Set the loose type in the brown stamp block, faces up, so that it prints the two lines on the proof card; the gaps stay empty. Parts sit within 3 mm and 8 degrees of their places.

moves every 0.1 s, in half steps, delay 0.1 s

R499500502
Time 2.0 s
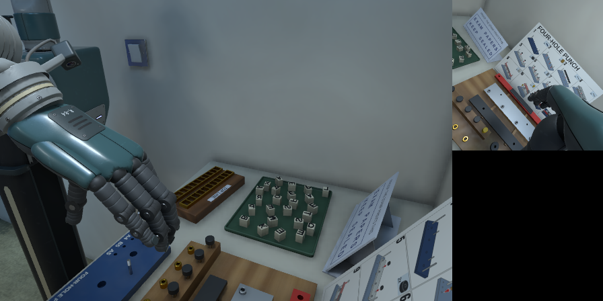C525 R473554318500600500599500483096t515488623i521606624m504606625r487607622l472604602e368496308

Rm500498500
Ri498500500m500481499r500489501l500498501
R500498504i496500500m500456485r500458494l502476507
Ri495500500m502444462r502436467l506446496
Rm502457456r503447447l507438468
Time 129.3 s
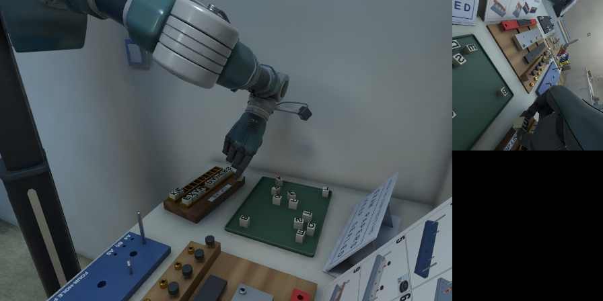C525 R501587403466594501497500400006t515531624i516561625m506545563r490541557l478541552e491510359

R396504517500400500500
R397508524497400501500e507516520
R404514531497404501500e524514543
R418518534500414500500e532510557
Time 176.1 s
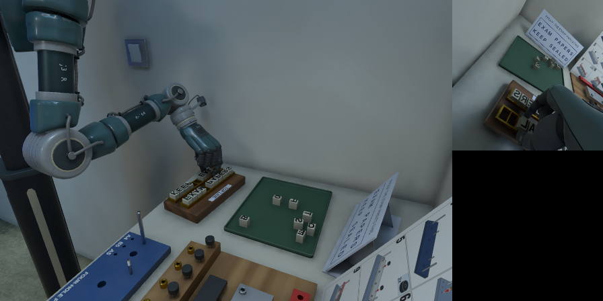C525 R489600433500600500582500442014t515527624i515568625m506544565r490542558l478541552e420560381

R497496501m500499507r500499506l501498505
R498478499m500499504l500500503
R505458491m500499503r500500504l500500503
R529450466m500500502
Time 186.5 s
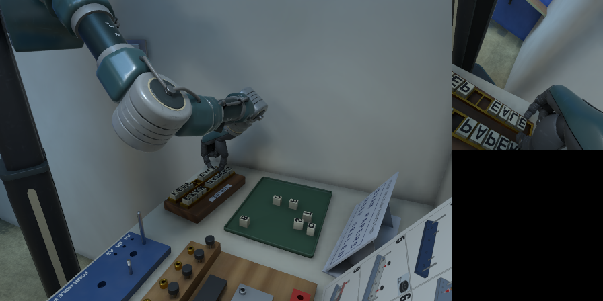C525 R493601439500600500420500560014t515527624i515567625m507544569r490540562l479540556e473535362

R502462492500504500500r500501503l500500502
R525452468500520500500m500500502r500500502l500500502
R548454440500540500500m500500502r500500502
R569466415500556500500t500499500
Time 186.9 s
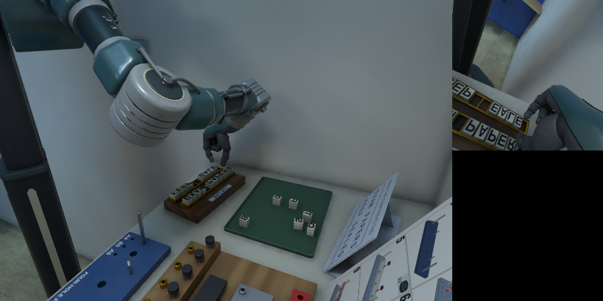C525 R498593433500600500429500570015t515526624i515568625m506544572r490540565l478540559e473528354

R578478406500562500500r500500501
R583490402500564500500m500499501
R586496402500562500500
R584500401500560500500m500499501
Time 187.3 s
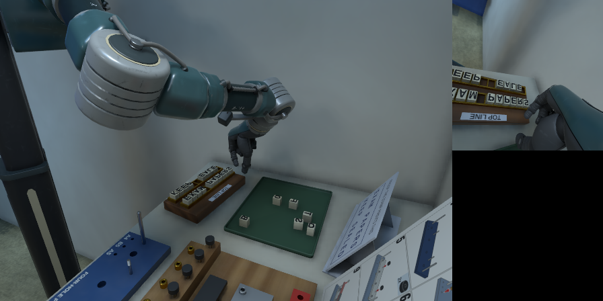C525 R518590411500600500470500595015t515526624i515568625m506544573r490540566l478540559e469517343

R584502401500560500500m500500501
R583506402500562500500
R583510402498562499500
R582518404498562499500
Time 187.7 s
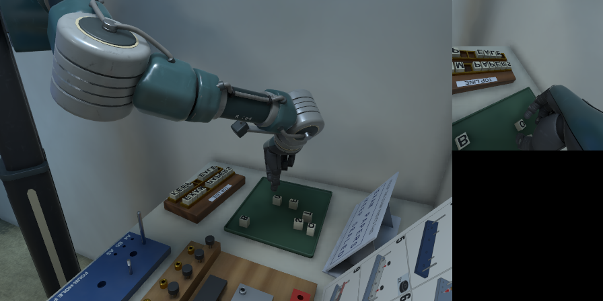C525 R535591390500600500512500599015t515526624i515568625m506544574r490540566l478540559e465514339

R576524410498560499500
R561534429500550500500
R542540450498534499500
R520540477498518499500
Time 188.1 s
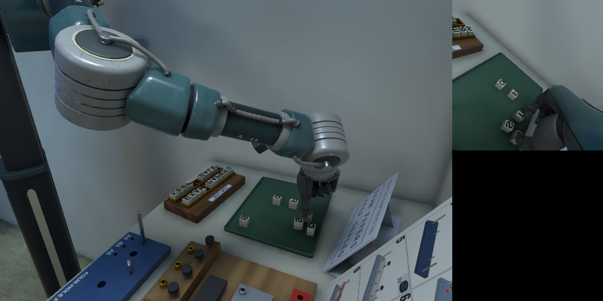C525 R547598376500600500542500591015t515526624i515568625m506544574r490540566l478540559e465519342

R506528494
R497516501
hold
hold
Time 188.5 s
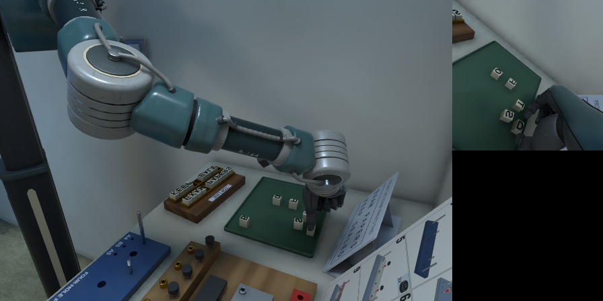C525 R548602376500600500543500590015t515526624i515568625m506544574r490540566l478540559e466522344

R496498502
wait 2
R501504503
R502512504
R502520505
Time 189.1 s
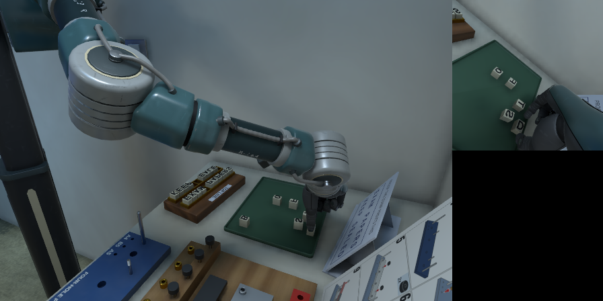C525 R548603377500600500543500590015t515526624i515568625m506544574r490540566l478540559e466523345

R498520503
R497516501
R497510501t501503500i500498500
R497506501t501505500i500496500
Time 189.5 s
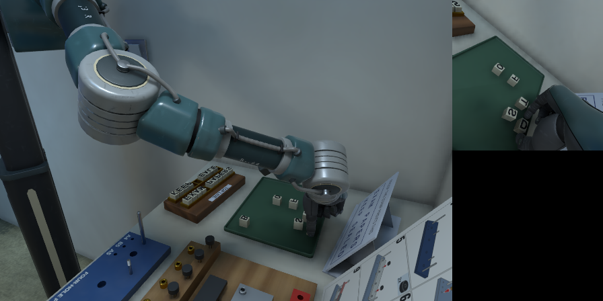C525 R548607377500600500543500590014t515526624i515568625m506544574r490540566l478540559e467525347

R497500501i500496500
Rt500504500i500495500
Rt500504500i500495500
Ri500495500
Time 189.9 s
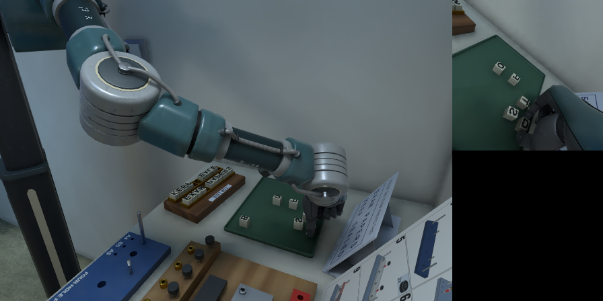C525 R548607377500600500543500590008t515530624i515563626m506544574r490540566l478540559e467526347

Rt500503499i500496499
Rt500508497i501492497m500500497r500500498l501500498
R497496501t501513496i502488496r500500497
R497478501i502489496m500500497l501500497e503486490
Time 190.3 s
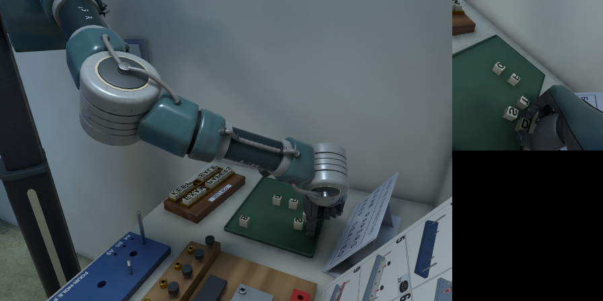C525 R548607377500600500543500590006t515531624i515562625m506544572r490540564l479540557e467526347

R494458503500498500500t501513496i502488496m500500497r500500497e500472479
R480436519500488500500m500500497r500500497l500500498e494458469
R464426539500476500500m500500497l500500498e494454467
R443432564500458500500m500500497r500500497l500500498e496462475
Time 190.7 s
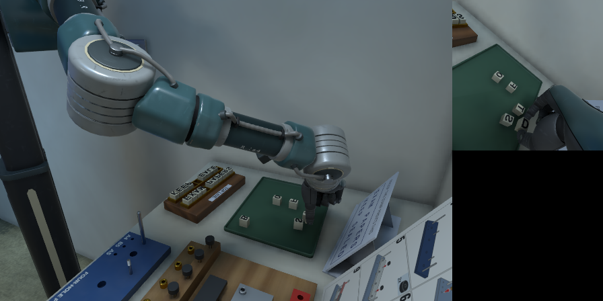C525 R545596380500600500536500593006t515532624i516561625m506544569r490540561l479540555e466518341

R427450585500446500500e502474488
R418468596500440500500m500500497r500501497l500501498e508486498
R419478599500438500500e515496506
R418484600502438501500m500500497l500501498
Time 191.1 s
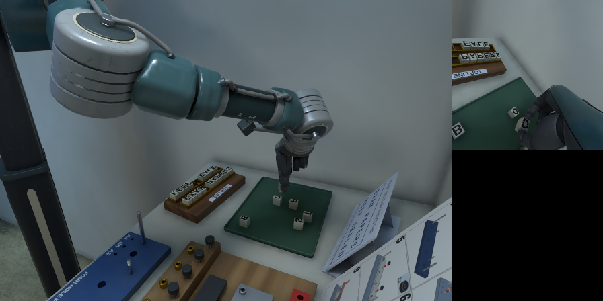C525 R528588401500600499491501600006t515532624i516561625m507544565r490541558l479541553e467513339

R418488600502440501500m500500497r499501498
R415494601500440500500
R416498599500440500500
R418500600500440500500
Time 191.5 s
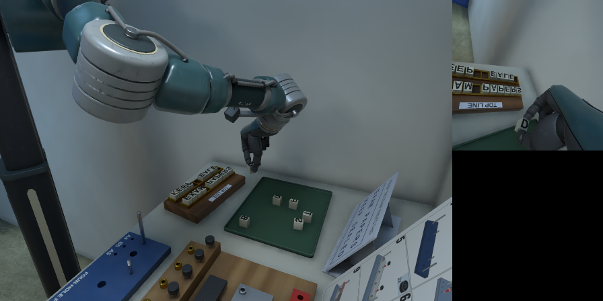C525 R512587421500600499452501588006t515532624i516561625m507544563r490542556l478541552e471518345

R419504599502440501500m500501500r500502499l500501499
R422512594500440500500
R430520582500444500500
R450526559500460500500
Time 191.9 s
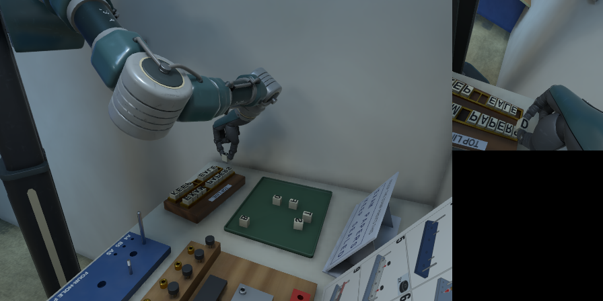C525 R499590437501600500424501565006t515532624i516562625m507545563r490543556l478542551e476530359

R471530534502480501500
R486528513
R494520503500498500500
R497510501500500500500
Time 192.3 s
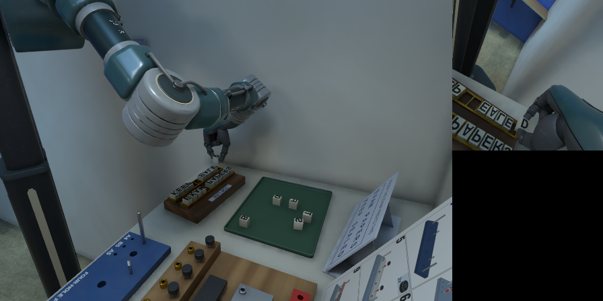C525 R495595442500600500418500557006t515532624i516562625m507545563r490543556l478542551e476534364

hold
hold
hold
R498506499500504500500
R498514496500506500500
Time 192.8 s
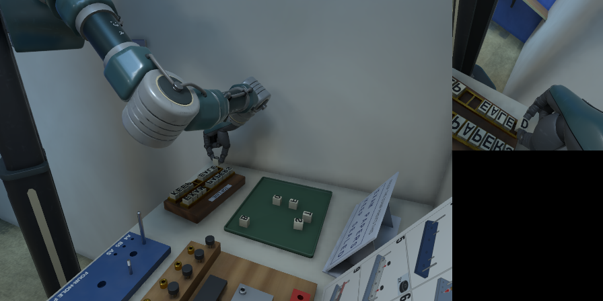C525 R495596442500600500419500558006t515532624i516562625m507545563r490543556l478542551e476534364

R498516496
R498514499
R498512503
R497510505
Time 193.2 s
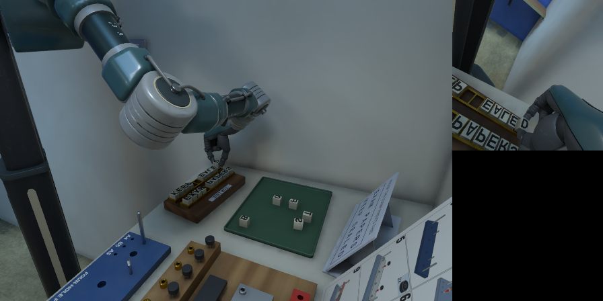C525 R495599442500600500420500560006t515532624i516562625m507545563r490543556l478542551e475535364

R496508502
R497506501
Rt502512496
R497500501
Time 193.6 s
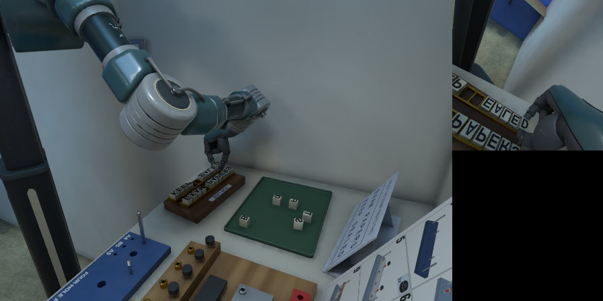C525 R495600442500600500420500560006t515532624i516562625m507545563r490543556l478542551e475536364

hold
hold
R497502501
R497504501t501509498i501491498
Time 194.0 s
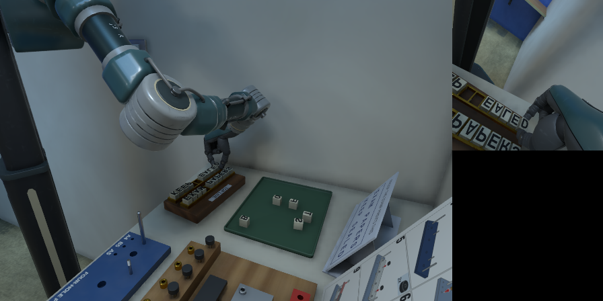C525 R495601442500600500420500560006t516532624i516562625m507545563r490543556l478542551e475536364

R497504501t500503499i500497499
Rt500499500i500501500
Rt500499500i500501500
Rt500498500i500502500
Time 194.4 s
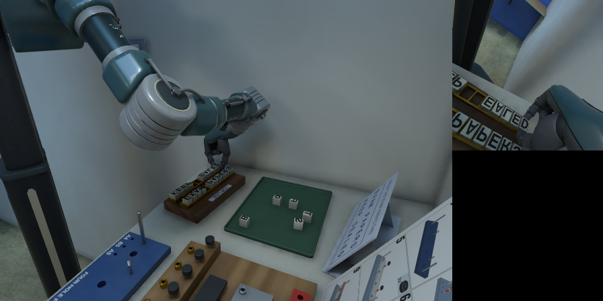C525 R495601442500600500420500560009t516530624i515563625m507545563r490543556l478542551e475536365

Rt500498500i500502500
Rt500497500i500503500
Rt500498500i500503500
Rm500501503r500499502l500499501
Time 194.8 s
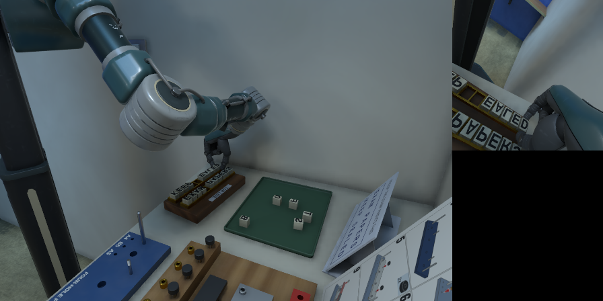C525 R495601442500600500420500560013t515527624i515566625m507545563r490543556l478542551e475536365

Rt500499500m500498507r500498506l501498505
R497496501i500501500m500499508r500498505l500498504
R498480499m500500505r500498507l501498506
R501462494500504500500m500501503
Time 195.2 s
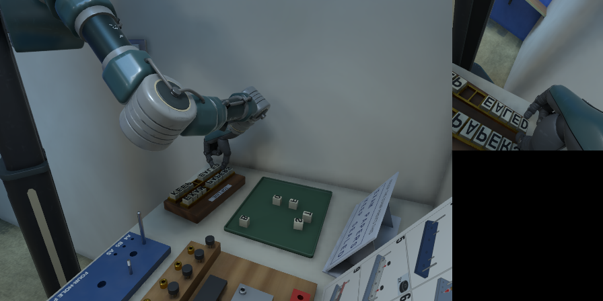C525 R495600442500600500420500559014t515527624i515568625m507544570r490541561l478540555e475536364

R515454478498528499500m500500502r500499505l501499504
R527458460497556501500r500500502
R541468445498582503500m499500502
R548480435497594505500
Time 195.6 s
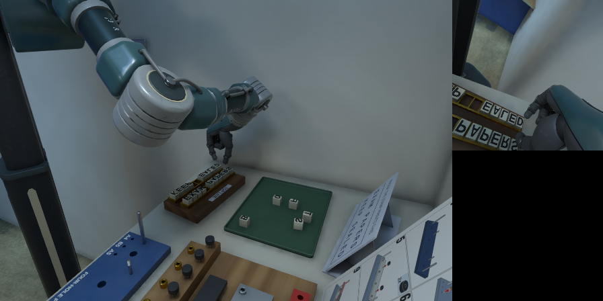C525 R499592436499600499437500578014t515527624i515568625m507544572r490540566l479539559e472528353

R551488430497598505500m500500502
R554492429499598506500
R556496426499598506500
R557498424501600507500e452460455
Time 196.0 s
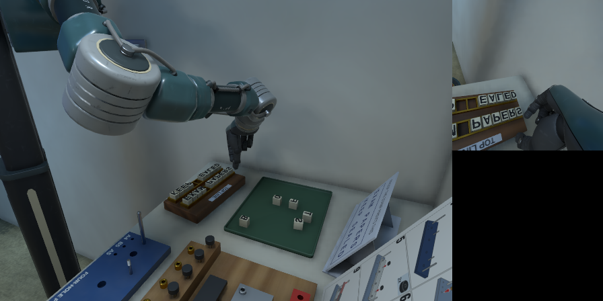C525 R510590422494600500500500600014t515527624i515568625m506544574r490540566l479539559e464516339

R557502424501600507500e446480465
R555504423502600505500e442500476
R555506423502598505500e435526489
R555508423504600505500e428556505
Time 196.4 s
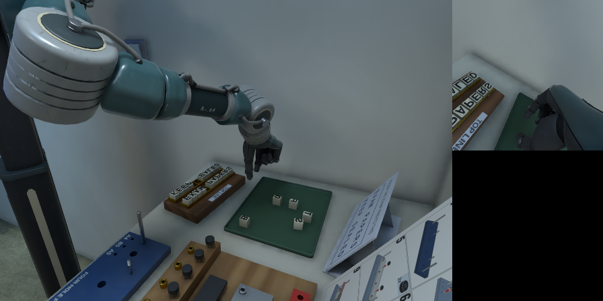C525 R522590407492599507563500577014t515527624i515568625m507544574r490540566l479539559e453515334

R552512424504600505500e423584526
R551514426503600502500e429600547
R548518431503598502500e443608569
R544524438503594502500
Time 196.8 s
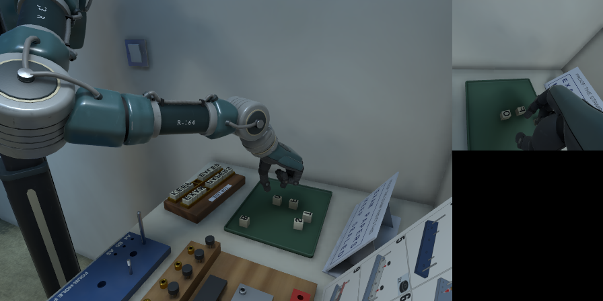C525 R533591392497599516598500520014t515527624i515568625m507544574r490540566l479539559e439533341

R536532454502574501500
R524538470500552500500
R512538486497528501500
R504530498
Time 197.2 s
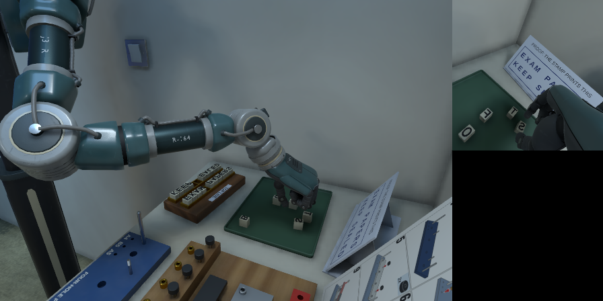C525 R540598382505598518597500474014t515527624i515568625m507544574r490540566l479539559e436545353

R499516502
hold
hold
hold
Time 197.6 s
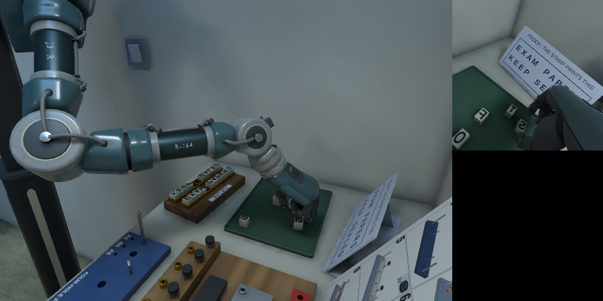C525 R541601382505599516596500472014t515527624i515568625m507544574r490540566l479539559e436546355

hold
R499500502
hold
R499500502
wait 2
R504508498500498500500
R507516492501496498500
R507522492
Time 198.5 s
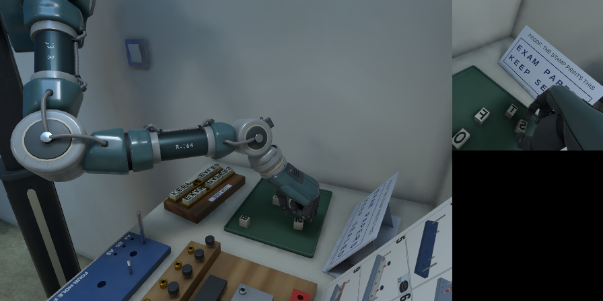C525 R541602382504599516596500473014t515527624i515568625m507544574r490540566l479539559e437546355

R502522497500498500500
R499516502
R497510501t500501501i500497500
Rt500504501i500495500
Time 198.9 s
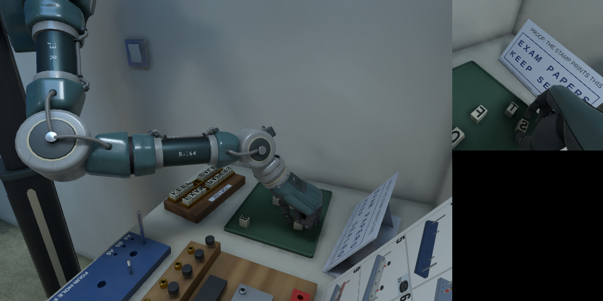C525 R542606381504599517597500474014t515527624i515568625m507544574r490540566l479539559e438546355

R497502501t500504500i500495500
Rt500506500i500495500
Rt500506500i500495500
Rt500501500i500498500
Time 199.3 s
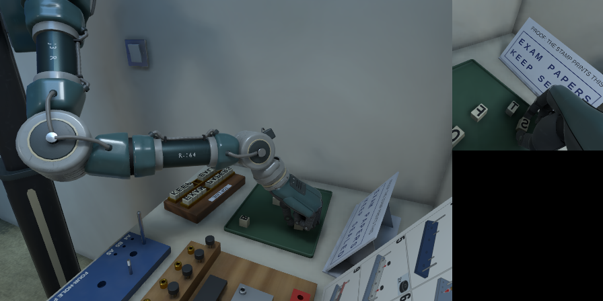C525 R542607381504599517597500474008t515530625i515563626m507544574r490540566l479539559e438546355

Rt500505498i501494498m500500499
Rt501510496i502489496m500500497r500500497l501501498
R499496502t501513495i502487495
R499478502t501513496m500500497r500500497l501500497
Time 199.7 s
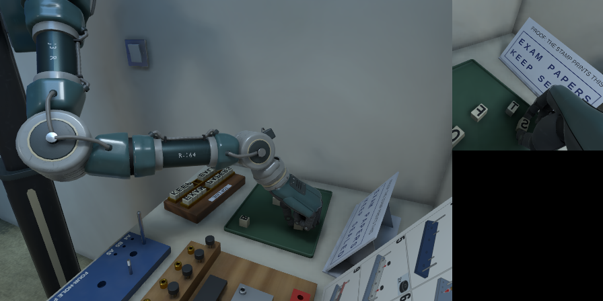C525 R542607381504599517597500474007t515531624i516561625m507544572r490540564l479539558e438546355

R494456503t501513496m500500497r500500497l500500497
R476434514500504500500m500500497
R454424529500508500500m500500497r500500497l500500498
R426432550500512500500m500500497r500500497l500501498
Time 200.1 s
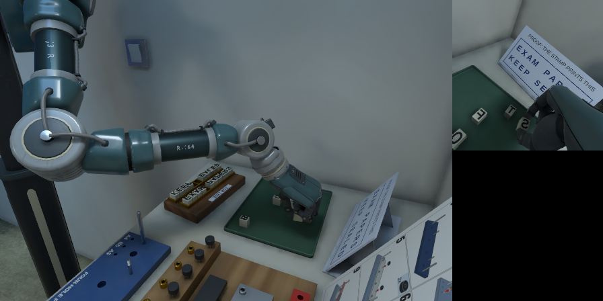C525 R540597383505598517596500472006t515531624i516561625m507544569r490540561l479539555e434545354

R406450564500514500500
R392470572499516502500m500500497r500501497l500501498
R390480576499518502500e422522543
R389490575500518500500m500500497l500501498e420520549
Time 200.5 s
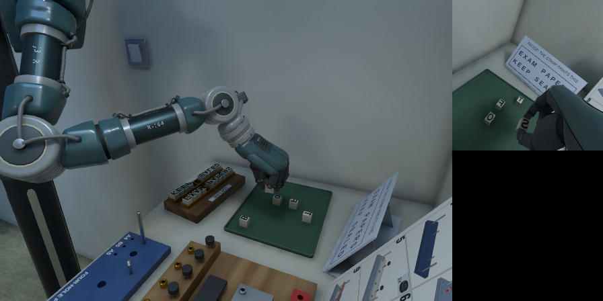C525 R521588395507599516593500463006t515531624i516561625m507544566r490540558l478540553e419550360

R389494577500516500500e416516556
R388500577499516502500m500501498r499501499l500501499e426506541
R390504576499518502500e444492517
R399514569499518502500e469488494
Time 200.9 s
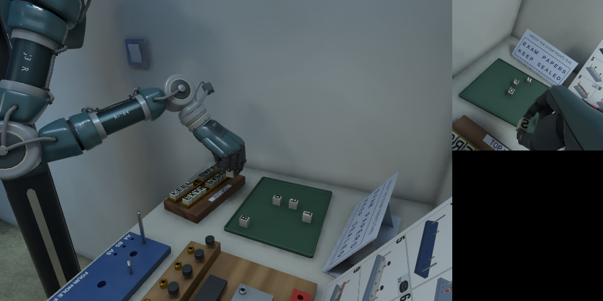C525 R496586412509599514587499450007t515531624i515561625m507545563r490541556l478541551e404551368

R410522562500516500500r500502499e478490494
R436530544500510500500e491492492
R461534528502506501500e504494489
R484530512e510496487
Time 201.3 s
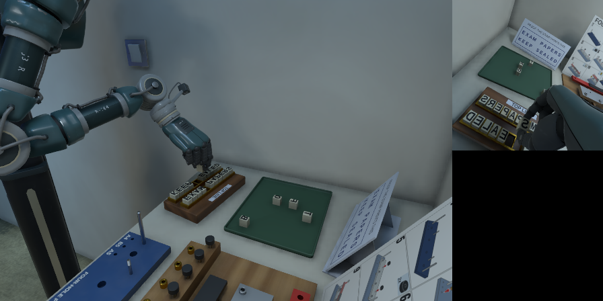C525 R482592421511598514582499443007t515531624i515561625m507545563r490543556l478542551e401550367

R494524503e507498492
hold
hold
hold
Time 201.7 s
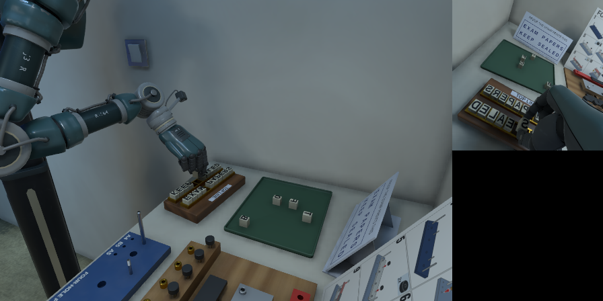C525 R482595421510598515582500443007t515531624i515561625m507545563r490543555l478542551e402549366

R501500503
hold
R501502503
R500504504498502499500
R499508506
R499512506
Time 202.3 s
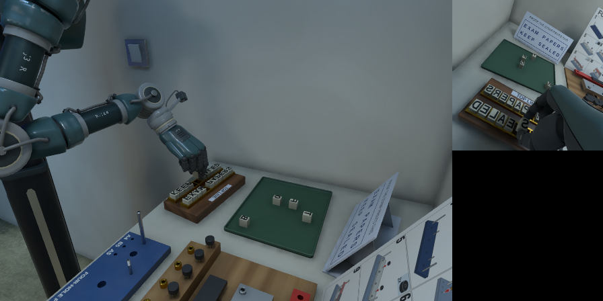C525 R482595422511598514582499442007t515531624i515561625m507545563r490543555l478542551e402550367

R501514503
R502514501
R500512500
R500510500
